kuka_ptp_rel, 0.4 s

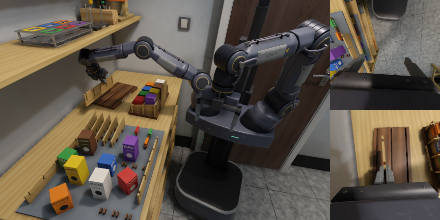R joints 57 44 -15 41 -28 87 -72, 197 -770 133, -52 -9 -85, -17 99 0, 5. L joints -41 36 -3 74 -14 83 41, 444 -34 268, 0 0 -100, 0 100 0, 110. Torso joints 498. Base. Camera 974 20 655, -75 -34 -57, -45 89 5

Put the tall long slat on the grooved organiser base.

R: PTP_REL {A1 10.65, A2 3.75, A3 0.72, A4 -8.74, A5 3.40, A6 0.17, A7 -7.25}
R: GRIP(0.1)
